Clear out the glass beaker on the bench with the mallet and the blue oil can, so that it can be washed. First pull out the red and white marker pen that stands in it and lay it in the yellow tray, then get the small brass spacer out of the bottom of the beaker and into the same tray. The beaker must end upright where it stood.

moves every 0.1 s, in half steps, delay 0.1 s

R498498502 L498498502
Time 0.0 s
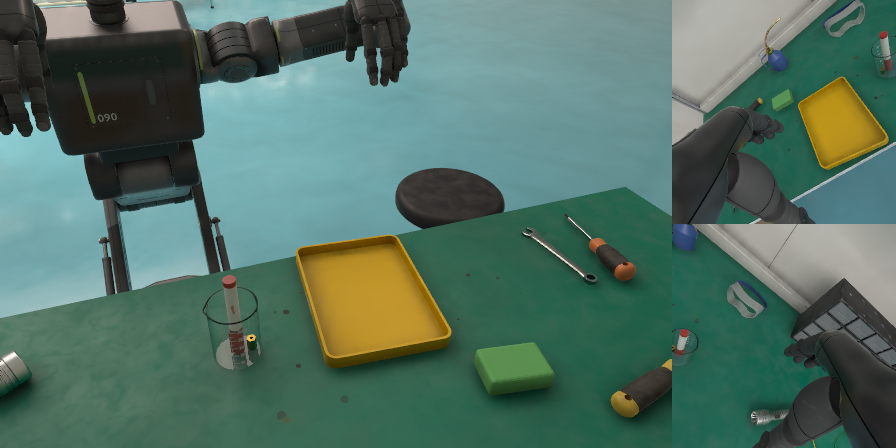C535 R421556391500600500534500406096t515488623i521606624m504606625r487607622l472604602e340540417 L514569462500600500466500594096t515512623i521394624m504394625r487393622l472396602e528569542

hold
Li501500500r500511501l500502501
R496498502 Li502500500m501500500r500542494l502524507
Lm502500500r502564467l506554496
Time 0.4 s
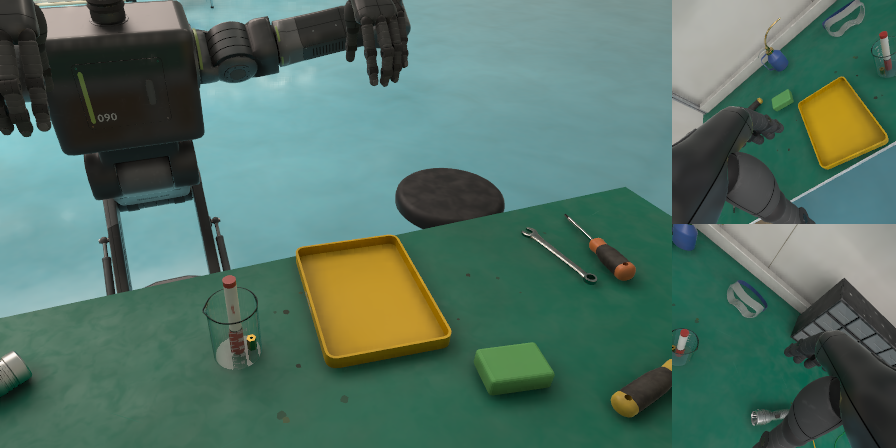C535 R421556391500600500534501406096t515488623i521606624m504606625r487607622l472604602e340540417 L514569462500600500466500594096t515512623i521394624m504394625r488395622l472396602e528569542

L496496500i502500500r503553448l507562468
Lr502525453l504539454
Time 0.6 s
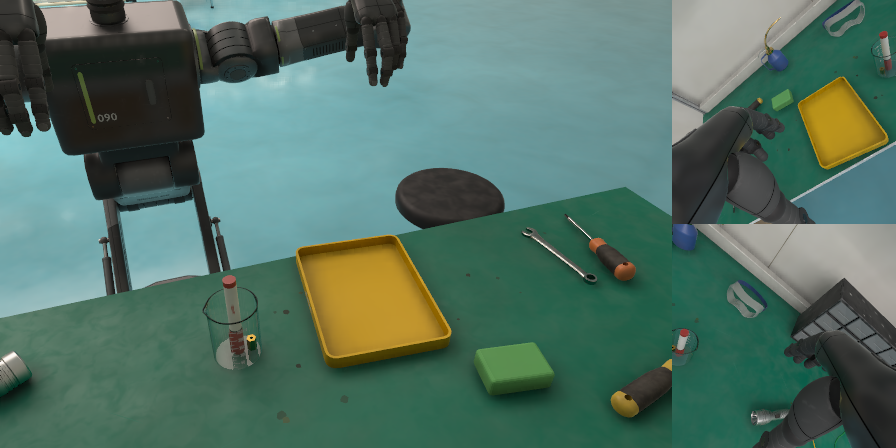C535 R421556391500600500534501406096t515488623i521606624m504606625r487607622l472604602e339540417 L514569462500600500466500594096t515512623i523395624m505394625r488435615l474421609e528569542

Lr501504475l502513464
hold
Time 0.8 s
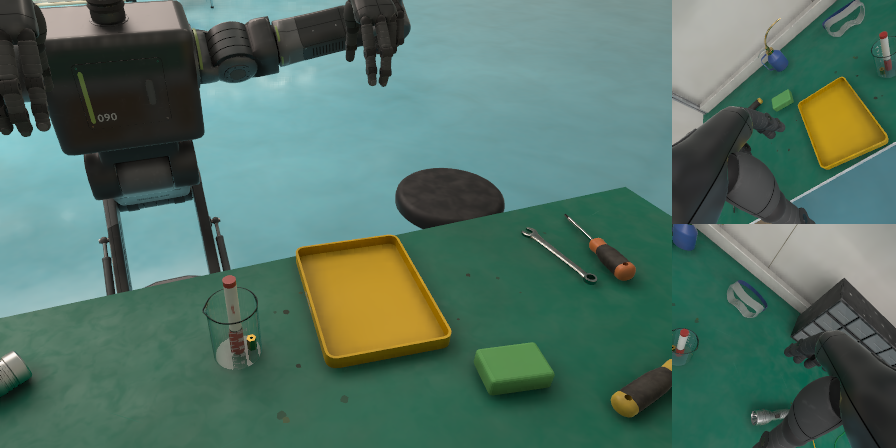C535 R421556391500600500534501406096t515488623i521606624m504606625r487607622l472604602e339540417 L514569462500600500466500594096t515512623i524395624m506394625r490460575l478462578e528569542

Li500502501r500500497l501500494
L493504491498498504500t500494501i500509501m500506500
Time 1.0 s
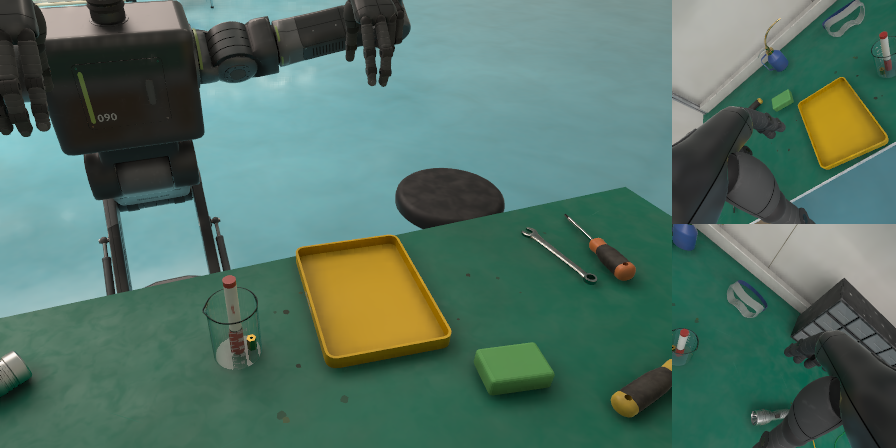C535 R421556391500600500534501406096t515488623i521606624m504606625r487607622l472604602e339540417 L514569462500600500466500594096t515512623i524395624m506394625r490460568l478461564e528569542

L488514475495496514500t500489501i500514501m500512500
L482524456490492521500t500489501i500512500m500512500
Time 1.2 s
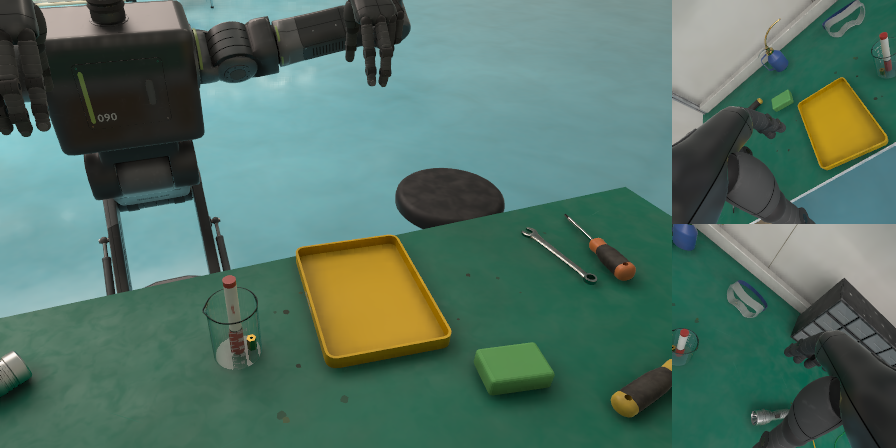C535 R421556391500600500534500406096t515488623i521606624m504606625r487607622l472604602e339540417 L514569461499600500465500594096t515511623i524398625m506395625r490460567l479461561e528569542

L477532444488490527500t500488500i500510499m500512500
L473536438485490531500t500487500i500511500m500512500
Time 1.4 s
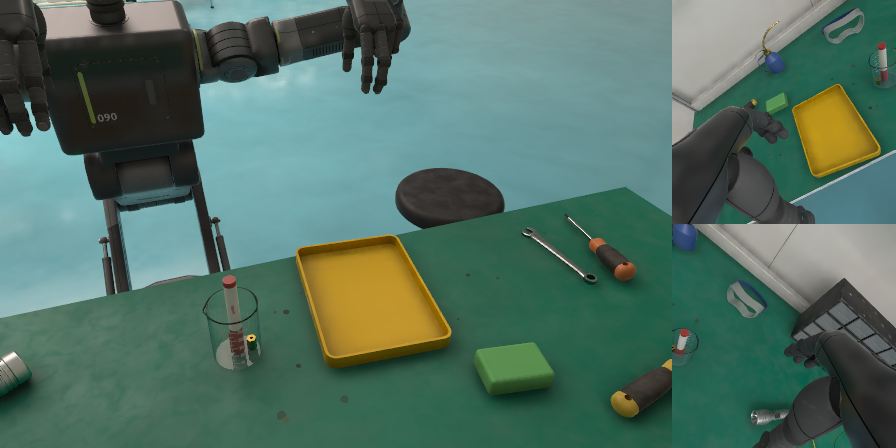C535 R421556391500600500534500406096t515488623i521606624m504606625r487607622l472604602e339540417 L512572457491600497463500593081t515503624i524408626m506404625r490460566l479461560e528569541

L472540431483488533500t500487500i500512500m500512500
L472540431481488533500t500487500i500511500m500512500
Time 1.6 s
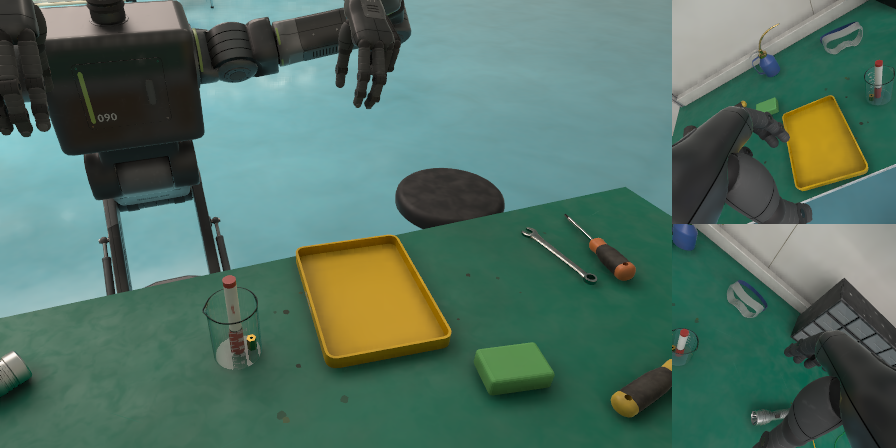C535 R421556391500600500534501406096t515488623i521606624m504606625r487607622l472604602e339540417 L508576450480598492459500591069t515496624i524414625m506411625r490460566l479461560e528570540

L472540431481488533500t500490500i500505500m500506500
L472542431481488535500t500497500i500504500m500505500
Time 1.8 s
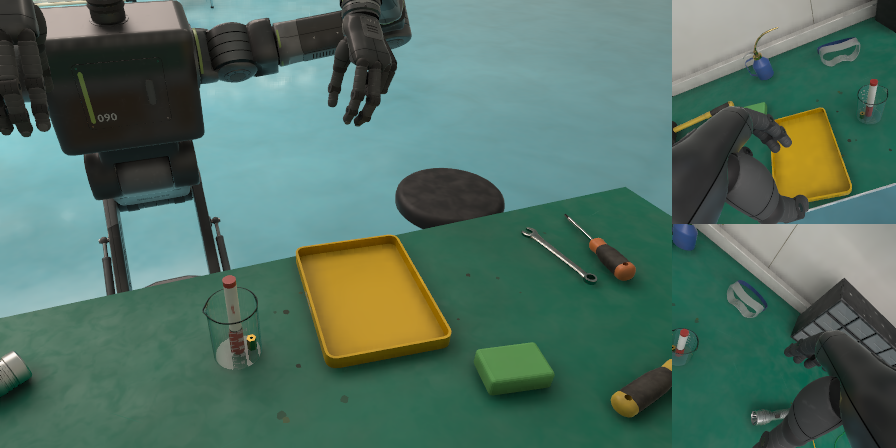C535 R421556391500600500534501406096t515488623i521606624m504606625r487607622l472604602e339540417 L505580442469594485456500590053t515488624i524421625m506418625r490460566l479461560e528571539

L472544429479488534500t500498500m500504500
L472544429477488532500t500498500i500503500m500503500l500500499
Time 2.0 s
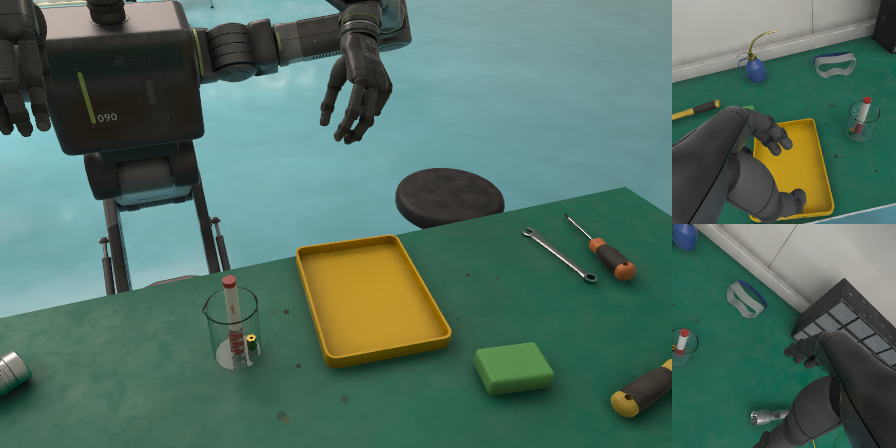C535 R421556391500600500534500406096t515488623i521606624m504606625r487607622l472604602e339540417 L502585435459588478452499588046t515483624i524423625m506421625r490460566l479461560e529572538

L470542431477486532500t501489498i499506499m500506498r500499498l500500498
L470542431477486530500t500499500i500501500m500501500r500499500l500500499e502500476
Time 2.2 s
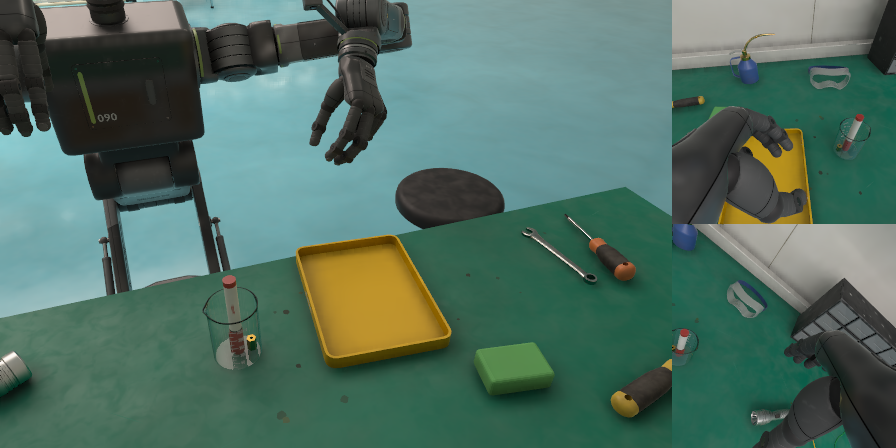C535 R421556391500600500534500406096t515488623i521606624m504606625r487607622l472604602e339540417 L499589427450581470448500586043t515483624i524425625m506424625r490460566l479461560e529573536

L470544429477488530500i500498500
L470542429475488530500r500500501l500500501
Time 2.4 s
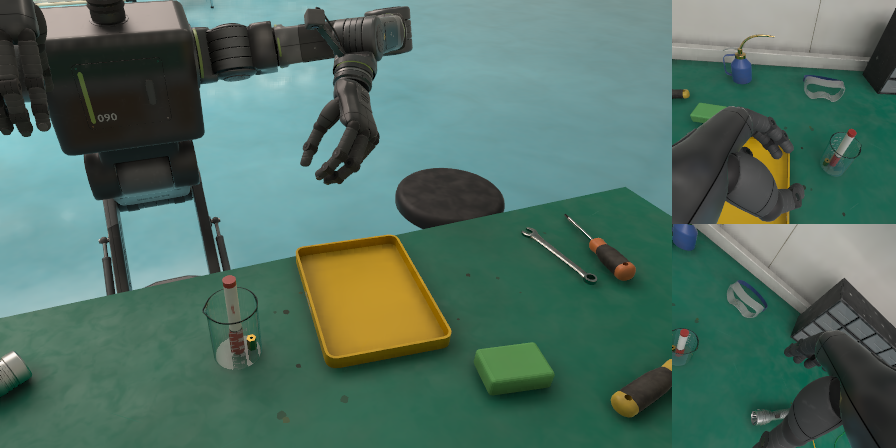C535 R421556391500600500534500406096t515488623i521606624m504606625r487607622l472604602e339540417 L495594419442572462444500583034t516477623i523428625m506427624r490460565l479461559e530573533

L470544431475486530500
L468544433476488528500
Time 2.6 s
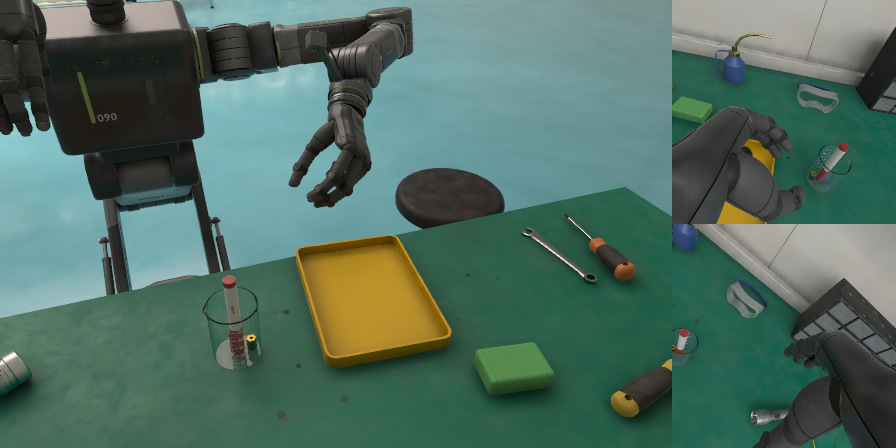C535 R421556391500600500534500406096t515488623i521606624m504606625r487607622l472604602e339540417 L492598411437562454441500581041t515481624i524425625m506425625r490459566l478461559e530574529

L467542439476490526500
L466538445478492524500
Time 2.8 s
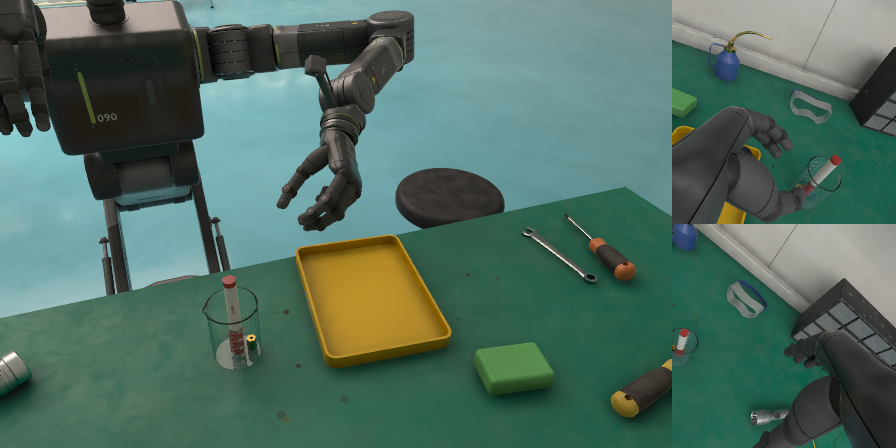C535 R421556391500600500534500406096t515488623i521606624m504606625r487607622l472604602e339540417 L489603404433551446437500578042t515482624i524425625m506425625r490460566l478461560e530575523

L466538449478492524500
L466538453480494522500
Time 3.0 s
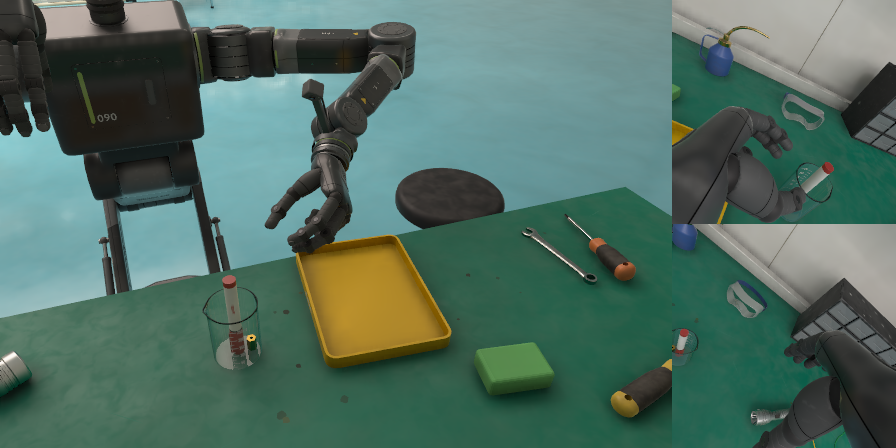C535 R421556391500600500534500406096t515488623i521606624m504606625r487607622l472604602e339540417 L485607397430541441435500576042t515482624i524425625m506425625r490460566l478461560e530581518

L467534461482496519500
L472526472485498515500
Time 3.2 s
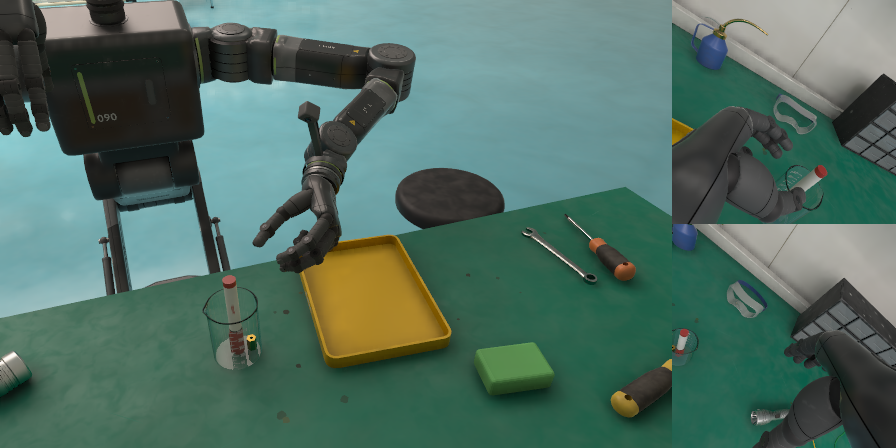C535 R421556391500600500534500406096t515488623i521606624m504606625r487607622l472604602e339540417 L482611392428530437434500575042t515482624i524425625m506425625r490460566l478461560e529591513

L483514487
hold
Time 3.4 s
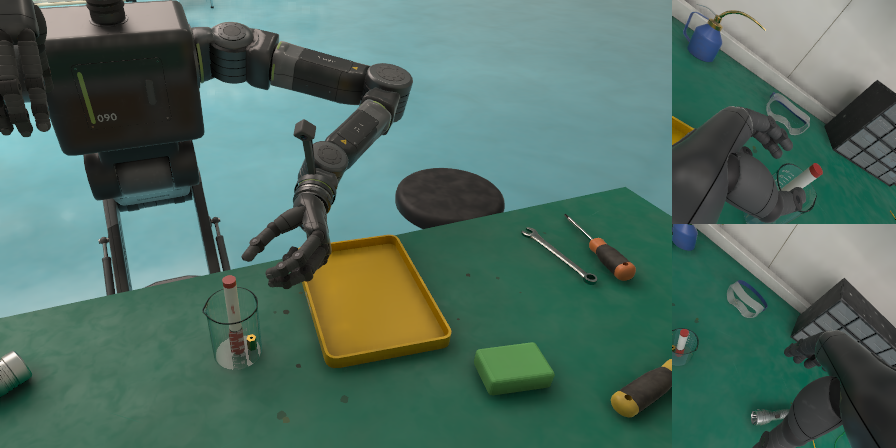C535 R421556391500600500534501406096t515488623i521606624m504606625r487607622l472604602e339540417 L479614389427523435434500575042t515482624i524425625m506425625r490460566l478461560e527600510

hold
hold
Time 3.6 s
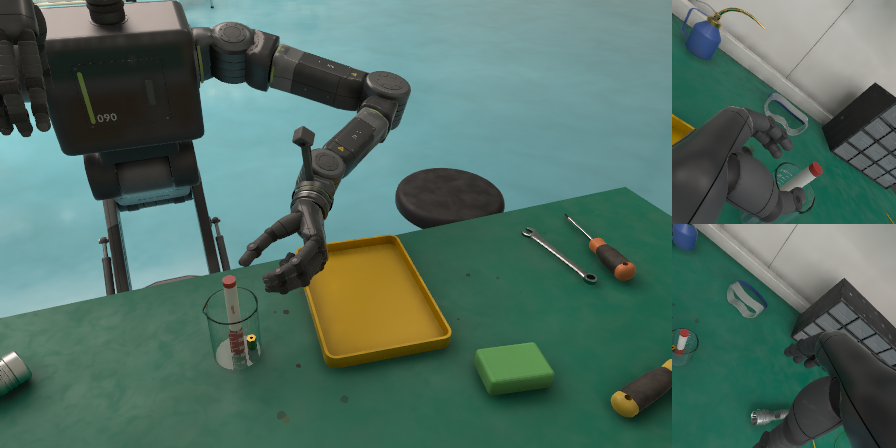C535 R421556391500600500534501406096t515488623i521606624m504606625r487607622l472604602e339540417 L478614388427521435433500575042t515482624i524425625m506425625r490460566l478461560e527602509

hold
L498498500
L496496500
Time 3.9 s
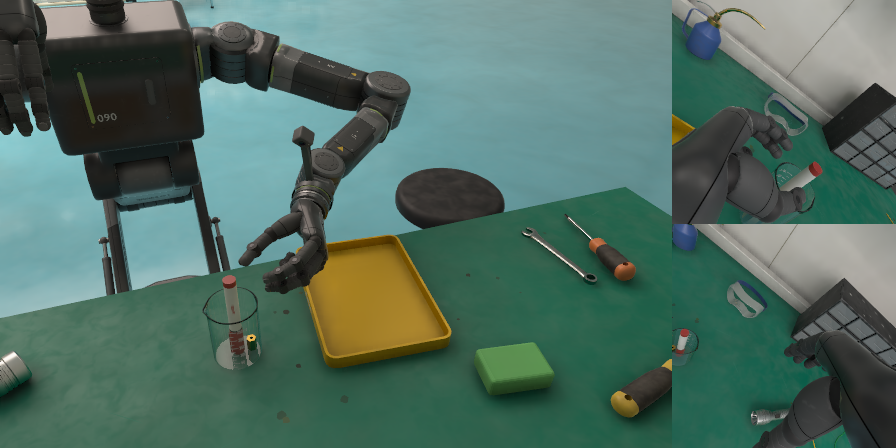C535 R421556391500600500534500406096t515488623i521606624m504606625r487607622l472604602e339540417 L478614388427521435433500574042t515482624i524425625m506425625r490460566l478461560e527602510

L494494501
hold
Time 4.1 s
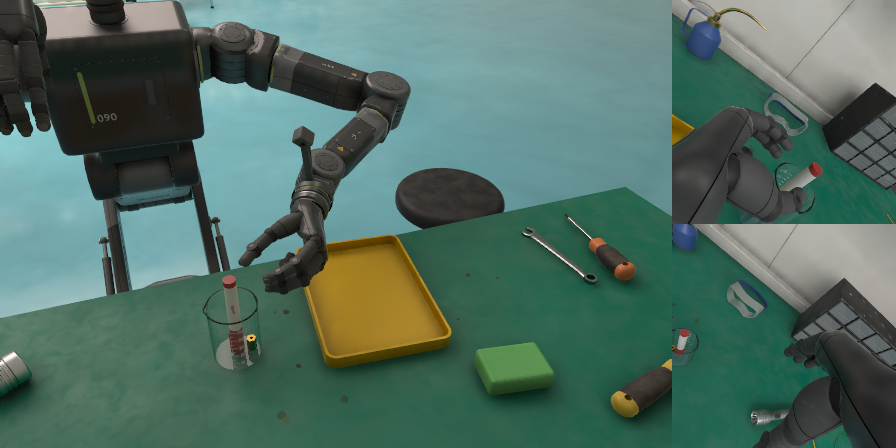C535 R421556391500600500534501406096t515488623i521606624m504606625r487607622l472604602e339540417 L478614388427521435433500575042t515482624i524425625m506425625r490460566l478461560e527602509

hold
L498498500t500499500m500501500
L492500495498500502500t500494500i500504500m500505500
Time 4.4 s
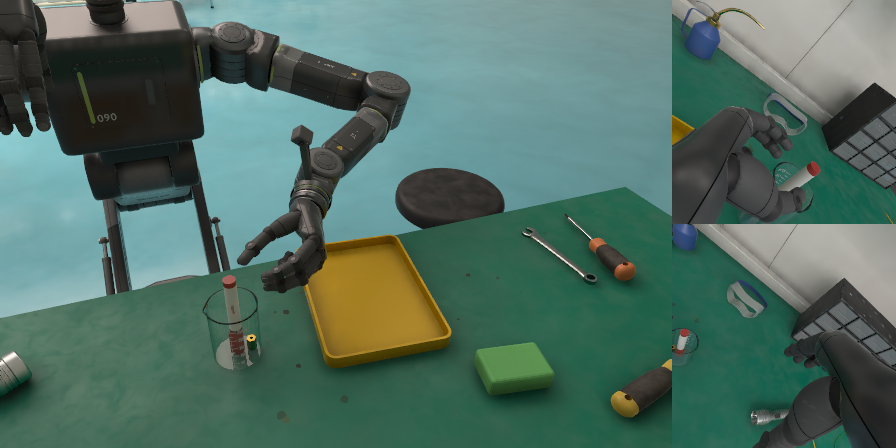C535 R421556391500600500534501406096t515488623i521606624m504606625r487607622l472604602e339540417 L478614388427521435433500575042t515482624i524425625m506425625r490460566l478461560e527602509

L487502489498500504500e489532487
L481504484498498504500i500504500e485538483
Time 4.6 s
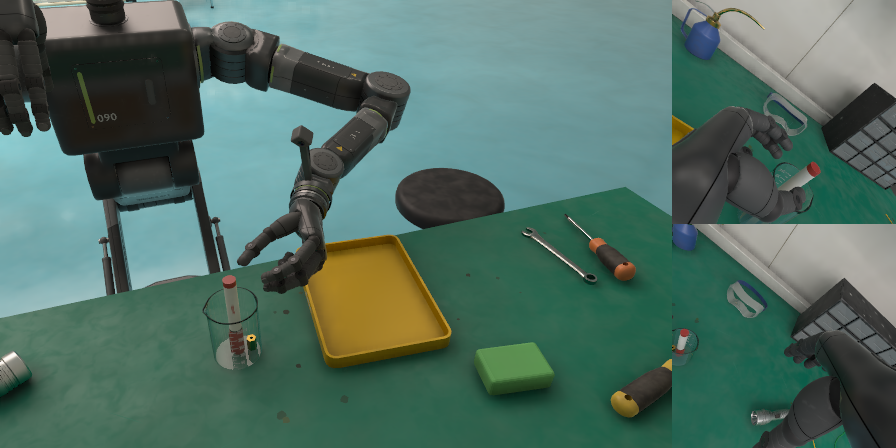C535 R421556391500600500534500406096t515488623i521606624m504606625r487607622l472604602e339540417 L477614388427521435433500575040t515481624i524425625m506427625r490460566l478461560e527603509

L477504482496498504500i500501500
L476504480496500504500t500494499i500502500m500503499r500500498l501500498
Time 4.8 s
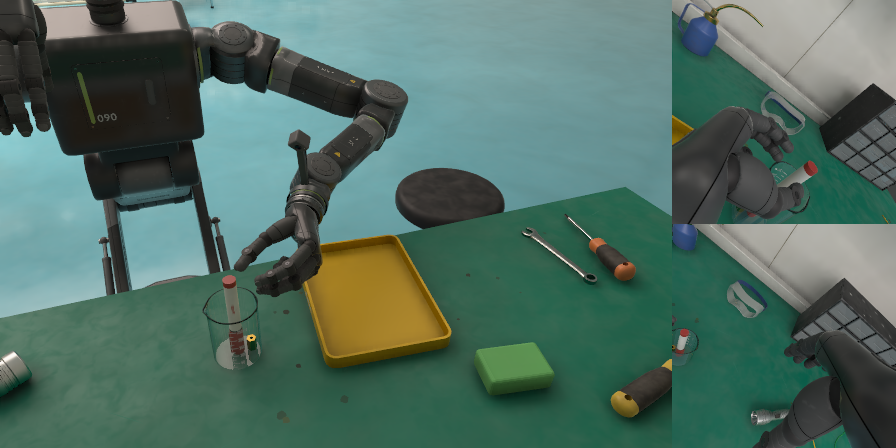C535 R421556391500600500534501406096t515488623i521606624m504606625r487607622l472604602e339540417 L476615386427519434433500574032t515476624i524428625m506430625r490460566l478461560e525607507

L476506480496500506500t500499500i500500501m500501500r500501500l501500500e480542476
L479504482t500496499i500502500m500503499r500500499l501500499e480540480
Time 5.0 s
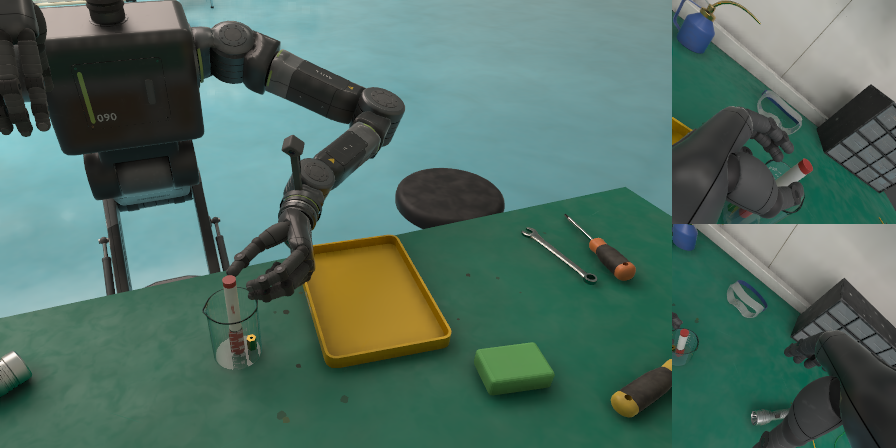C535 R421556391500600500534501406096t515488623i521606624m504606625r487607622l472604602e339540417 L473615384427517434433500574030t515475624i524429625m506431625r490460566l478461559e523610505

L483504487498500504500t500503501m501499501r500500501l500500501e483528485
R498496502 L491498493e491512491
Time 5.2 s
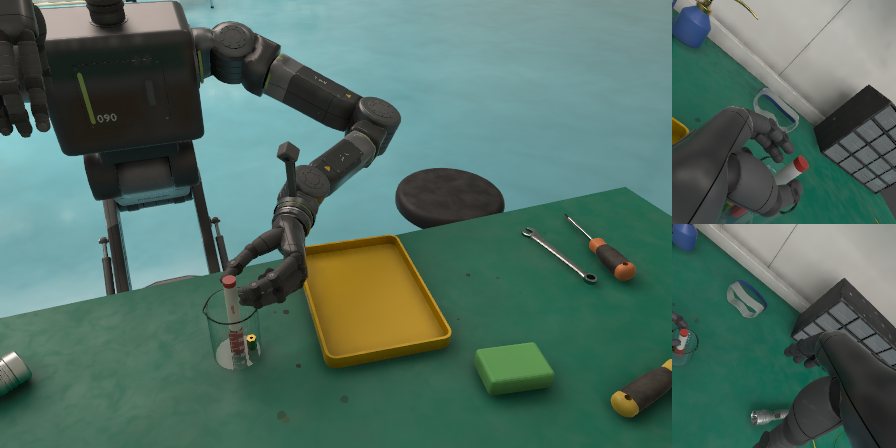C535 R421556391500600500534501406096t515488623i521606624m504606625r487607622l472604602e340540417 L471616382427515434433499574028t515473624i524429626m506432625r490460566l479461559e521614503

L494498499498500500500e496506496
Lt500501500m500499500e500502498
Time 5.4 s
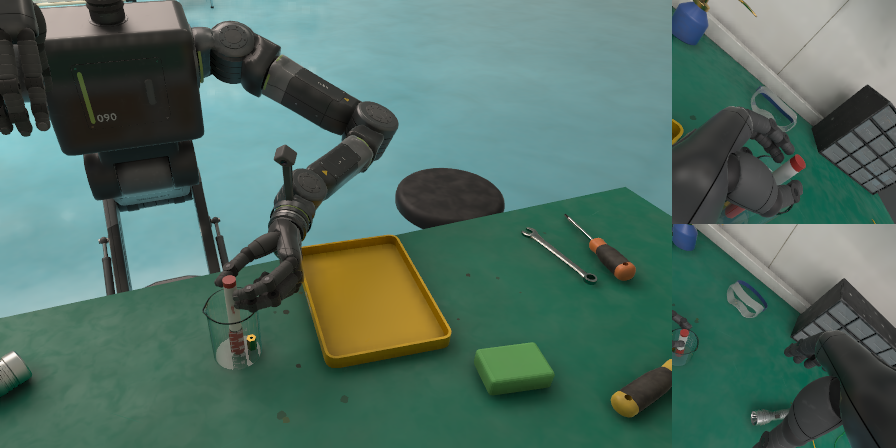C535 R421556391500600500534500406096t515488623i521606624m504606625r487607622l472604602e339540418 L470616381426514434433499574029t515475625i524431625m507431625r490460566l479461559e520616502

Lt500496499i500502500m500504499
Lt500493499i500504500m500506499
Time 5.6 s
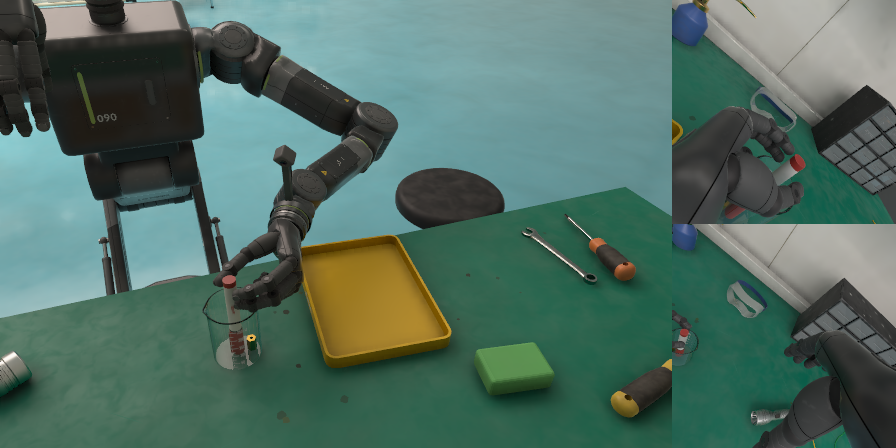C535 R421556391500600500534501406096t515488623i521606624m504606625r487607622l472604602e340540417 L470616381426514434433500574030t515476625i524431625m507431626r490460566l479461559e520616502

Lt500495500i500504500m500505500
Lt500496500i500504500m500504500
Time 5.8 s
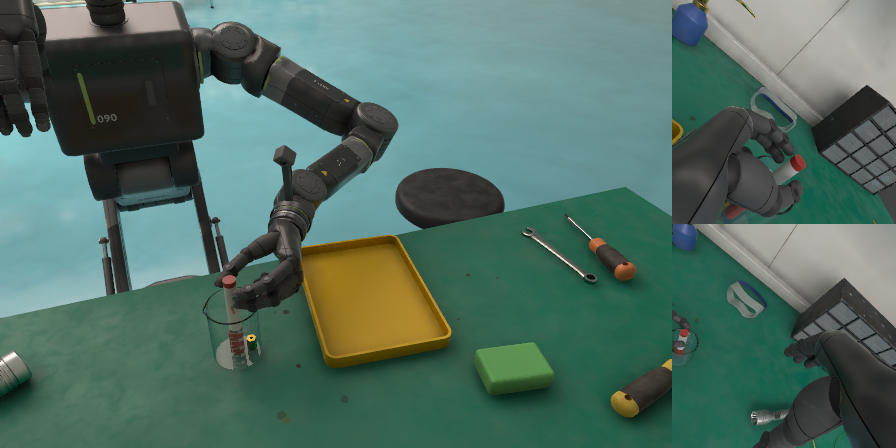C535 R421556391500600500534501406096t515488623i521606624m504606625r487607622l472604602e340540417 L470616381426514434433500574025t515473624i524432625m507434625r490460566l479461560e520616502

Lt500497500i500505500m500504500
Lt500496500m500505500
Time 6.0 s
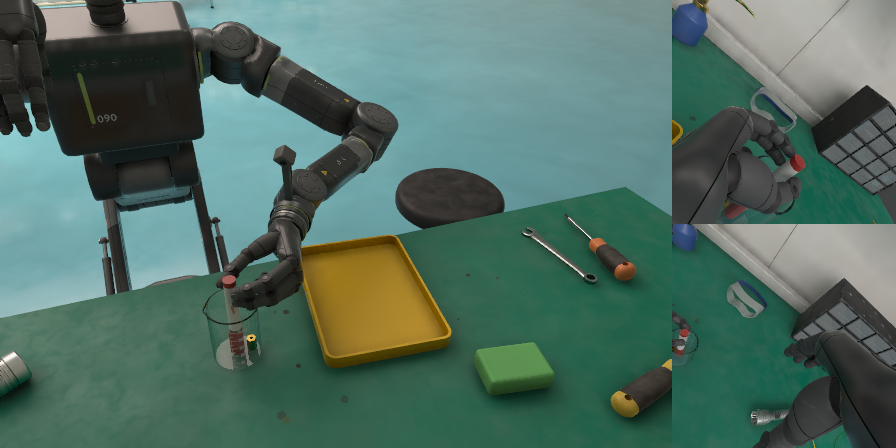C535 R421556391500600500534500406096t515488623i521606624m504606625r487607622l472604602e340540417 L470616381426514434433500574019t515470624i524435625m507436625r490460566l479461560e520616502

Li500505500m500505500
Lt500501500i500505500m499500500
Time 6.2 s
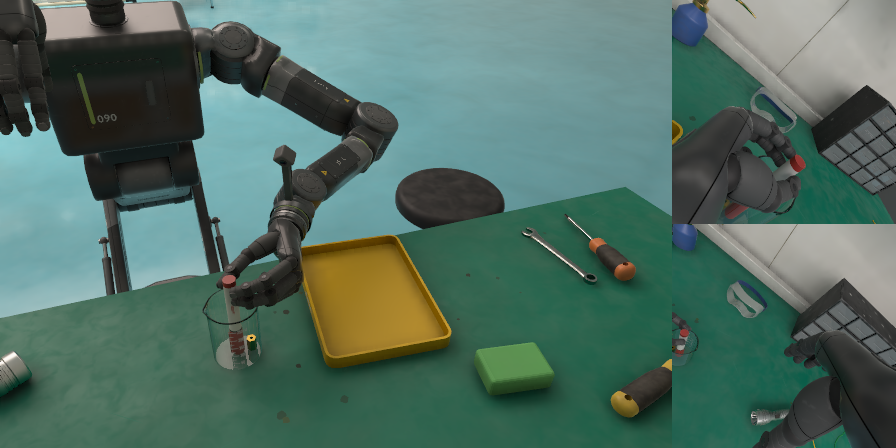C535 R421556391500600500534500406096t515488623i521606624m504606625r487607622l472604602e340540417 L470616381426514434433500574015t515469624i524438625m507439625r490460566l479461560e520616502

Li500505500
Lt500496499i500501500m500502499
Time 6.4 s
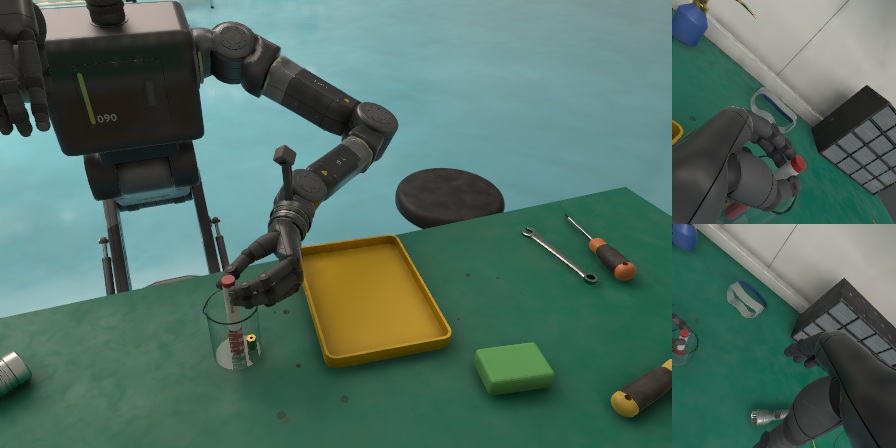C535 R421556391500600500534500406096t515488623i521606624m504606625r487607622l472604602e340540417 L470616381426514434433500574014t515469625i524440626m507440626r490460566l479461560e520616502

Lt501489498i499501499m500505499r500500498l500500498
L498498500r500500497l501500497
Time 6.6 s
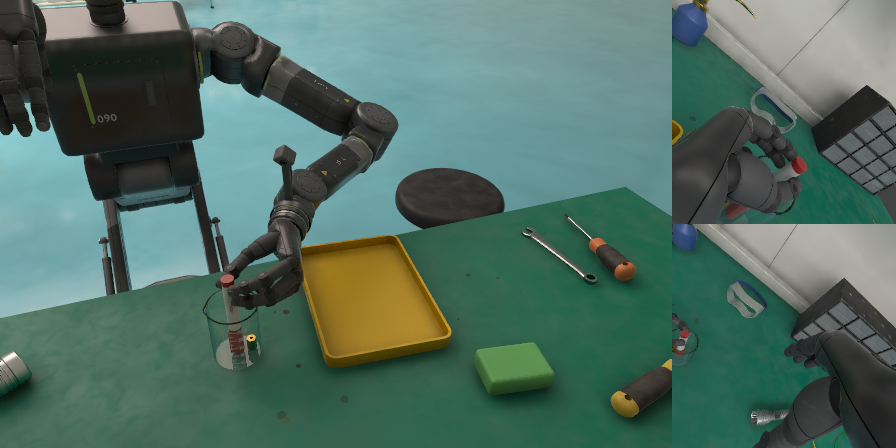C535 R421556391500600500534501406096t515488623i521606624m504606625r487607622l472604602e340540417 L470616381426514434433500574015t515471625i524441626m506439625r490460566l479461560e520616502

Li499503499
Lt500493498m500505498r500500497l501499497
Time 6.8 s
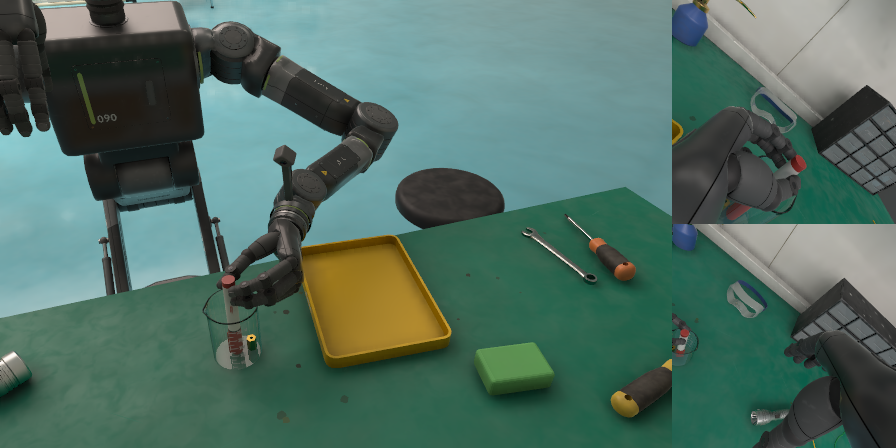C535 R421556391500600500534501406096t515488623i521606624m504606625r487607622l472604602e340540417 L470616381426514434433500574013t516468625i523440626m506440626r490460565l479461558e520616502

L498498502r500500497
Ll500500498
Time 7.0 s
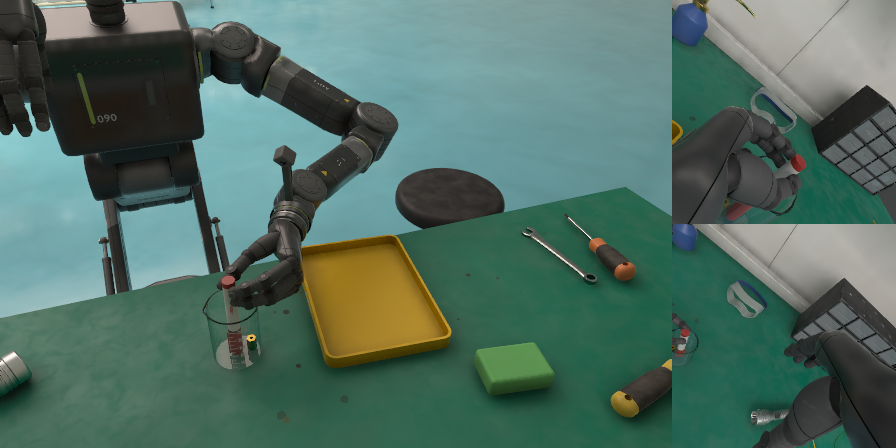C535 R421556391500600500534501406096t515488623i521606624m504606625r487607622l472604602e340540417 L470616381426514434433500574013t516468625i523439626m506440626r490460563l479461556e520616502

Lr500500497l500500498
hold
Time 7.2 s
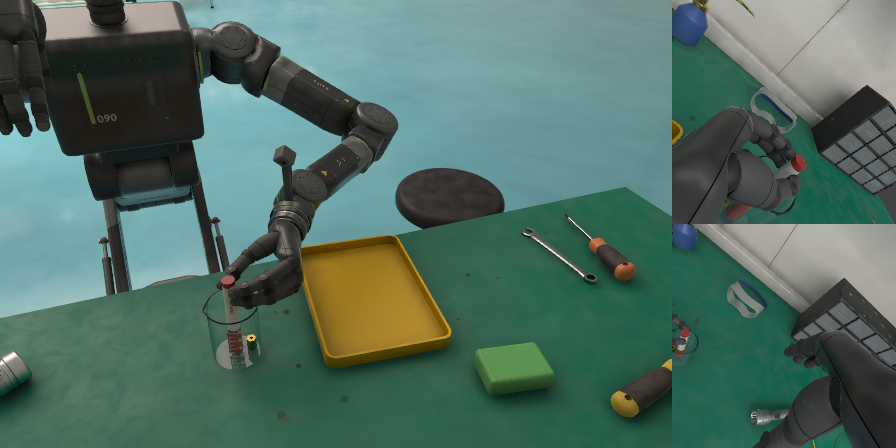C535 R421556391500600500534501406096t515488623i521606624m504606625r487607622l472604602e340540417 L470616381426514434433500574013t515468625i523440626m507440626r490460561l479460555e520616502

hold
L498474502t500492498r500499498l500499499
L498448502
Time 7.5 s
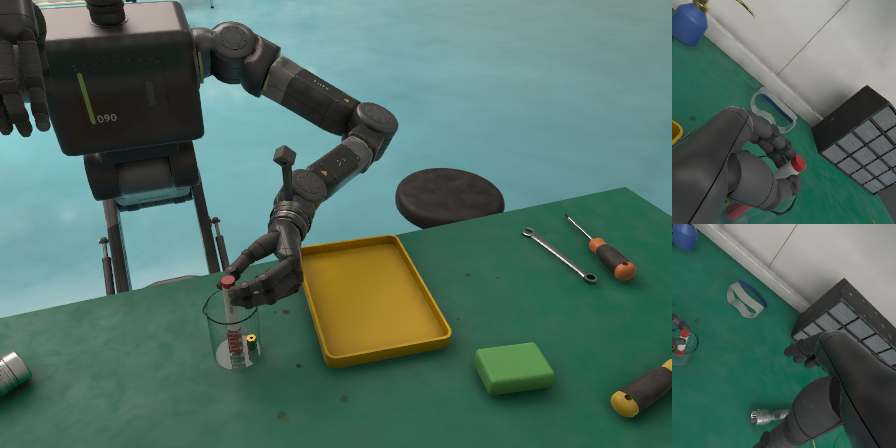C535 R421556391500600500534501406096t515488623i521606624m504606625r487607622l472604602e340540417 L470616381426514434433500574013t516468625i523440626m507440626r490460559l479460553e520616502

L498420502
L498414502r500499499l500499499e517436487
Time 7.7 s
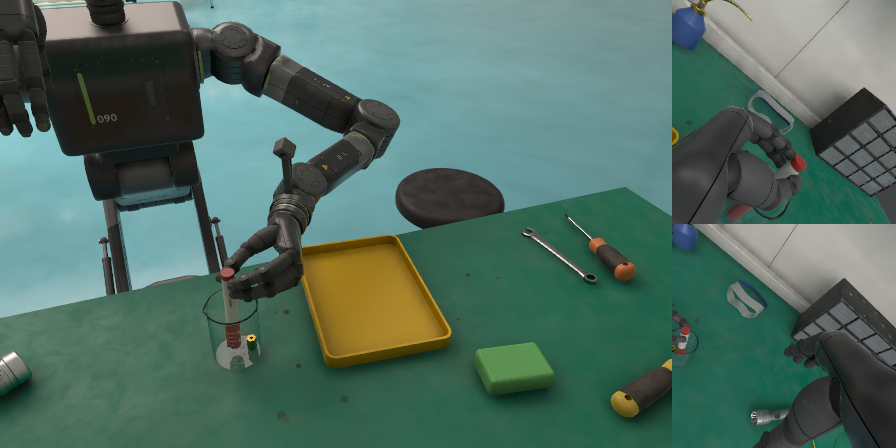C535 R421556391500600500534501406096t515488623i521606624m504606625r487607622l472604602e340540417 L470611381427514434433500574013t515468625i523440626m507440626r490459558l478460553e521613501

L500408502502498498500e517426489
L506416504504498494500
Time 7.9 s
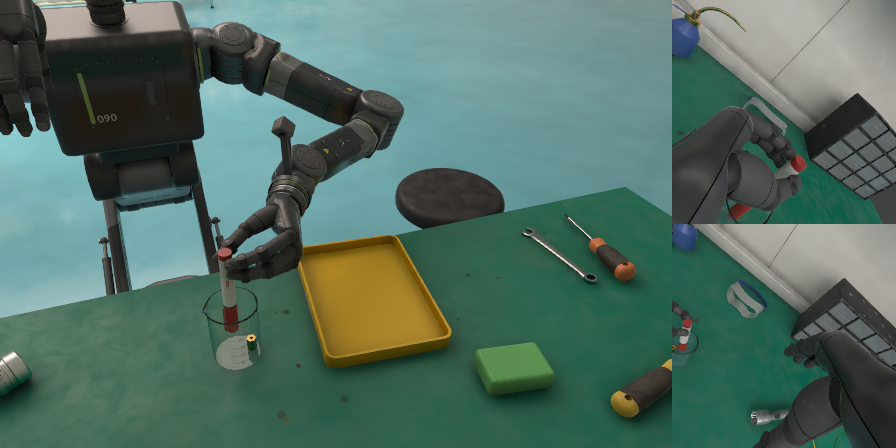C535 R421556391500600500534501406096t515488623i521606624m504606625r487607622l472604602e340540418 L470603381426514434433500574013t515468625i523440626m507440626r490459558l478459553e523606500

L513434511509496489500
L523452516515494485500
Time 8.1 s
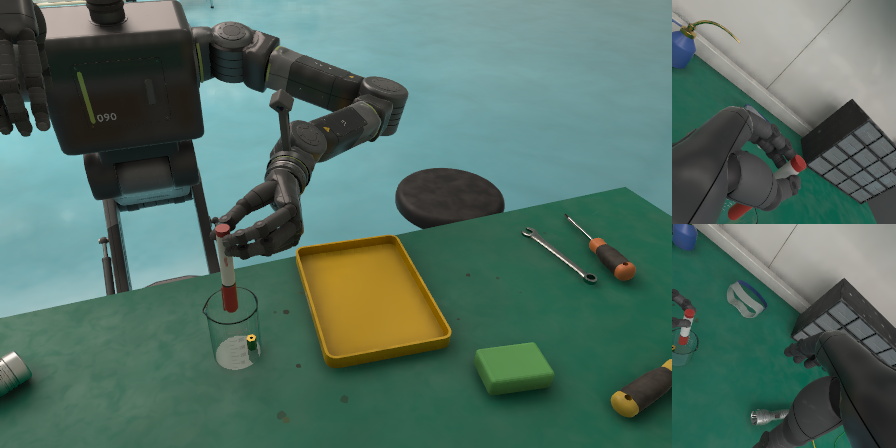C535 R421556391500600500534500406096t515488623i521606624m504606625r487607622l472604602e339540418 L471594381427516433432500574013t515468625i523440626m507440626r490458557l478459552e525599499

L531472519522492480500
L536490521524492476500
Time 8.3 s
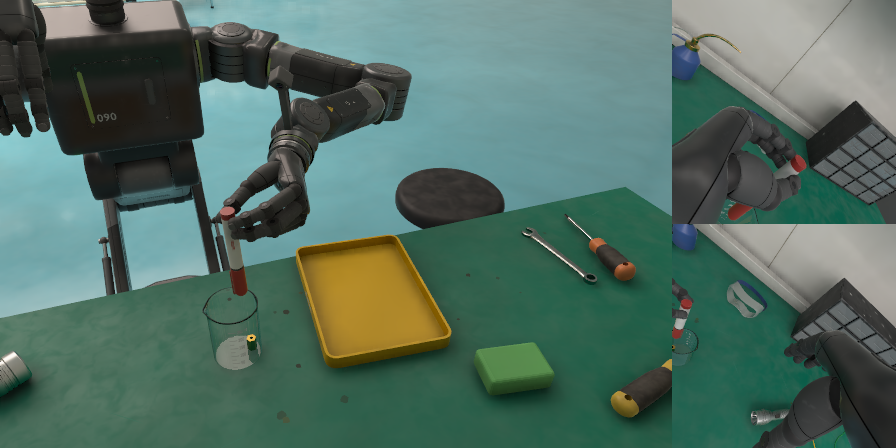C535 R421556391500600500534501406096t515488623i521606624m504606625r487607622l472604602e339540417 L473589382430523432431500572013t515468625i523440626m507440626r490458557l478459552e526592501

L536506523526490474500
L534516521528490474500
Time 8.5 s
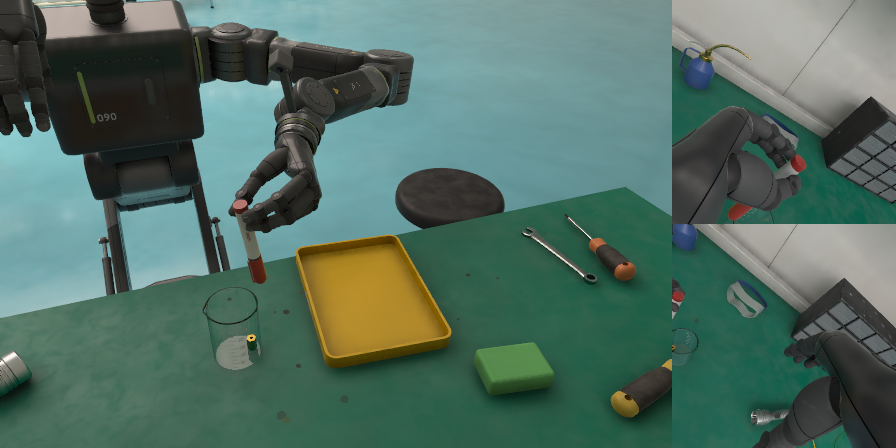C535 R421556391500600500534501406096t515488623i521606624m504606625r487607622l472604602e339540417 L478589384434535433428500570013t515468625i523440626m507440626r490458557l478459552e527585502

L530524521528490474500
L531530519528488476500e500474500
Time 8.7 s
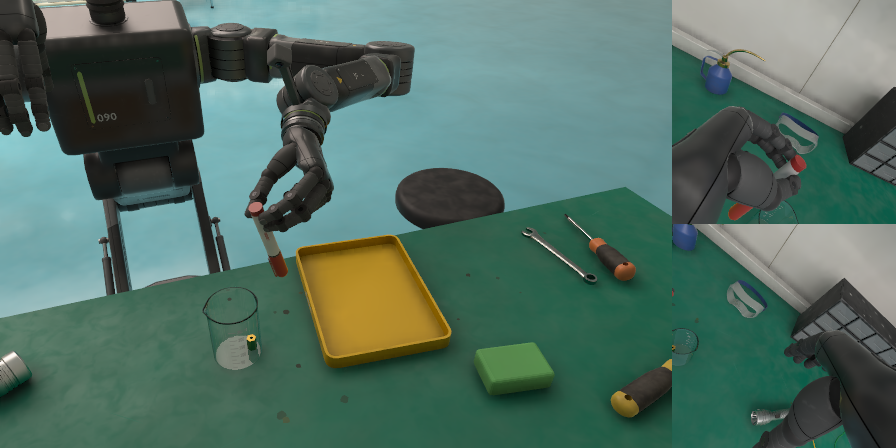C535 R421556391500600500534501406096t515488623i521606624m504606625r487607622l472604602e339540417 L482591387441547434426500567013t515468625i523440626m507440626r490458557l478459552e528582504

L531532517528488476500
L531532517530488476500
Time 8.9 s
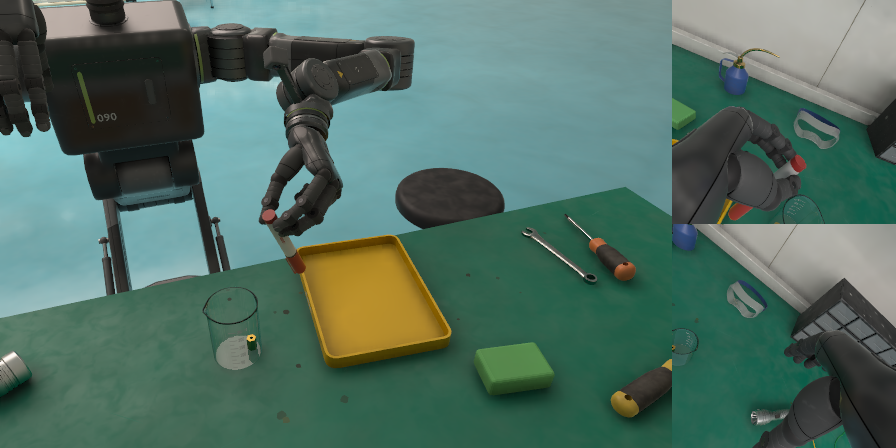C535 R421556391500600500534501406096t515488623i521606624m504606625r487607622l472604602e340540417 L486595389448558437423500564013t515468625i523440626m507440626r490458557l478459552e528579504

L529534516530490478500
L529534516530490478500
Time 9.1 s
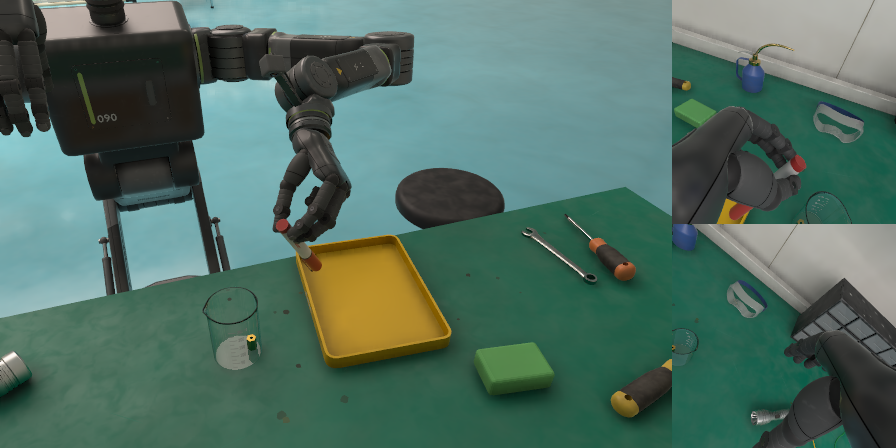C535 R421556391500600500534501406096t515488623i521606624m504606625r487607622l472604602e340540417 L490599390456569442420500560013t515468625i523440626m507440626r490458557l478459552e527577503

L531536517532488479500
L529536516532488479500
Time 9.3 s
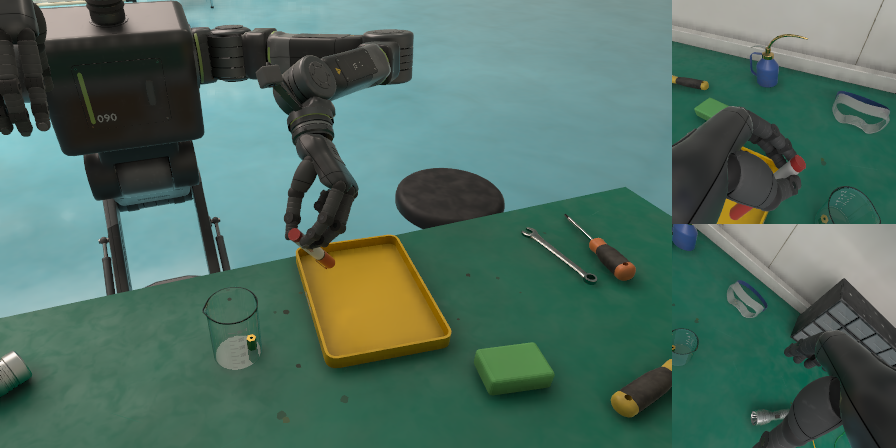C535 R421556391500600500534500406096t515488623i521606624m504606625r487607622l472604602e340540417 L493604392464578449418500558013t515468625i523440626m507440626r490458557l478459552e527576501

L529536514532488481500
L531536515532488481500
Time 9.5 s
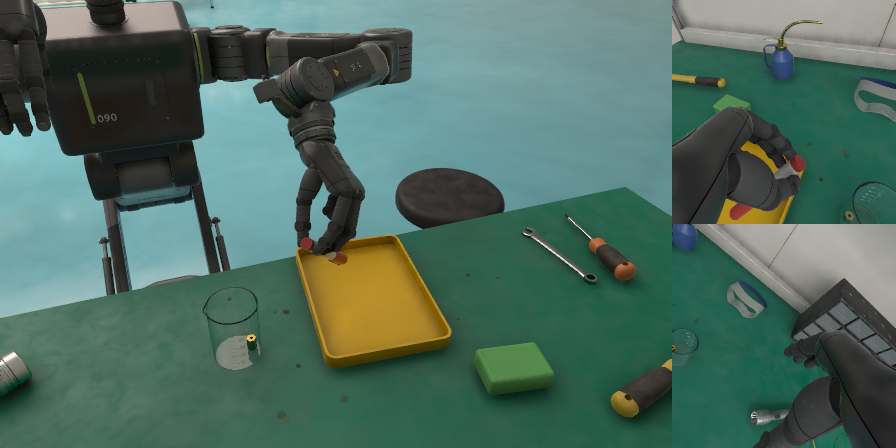C535 R421556391500600500534500406096t515488623i521606624m504606625r487607622l472604602e340540417 L497608394472586456416500554013t515468625i523440626m507440626r490458557l478459552e526575499

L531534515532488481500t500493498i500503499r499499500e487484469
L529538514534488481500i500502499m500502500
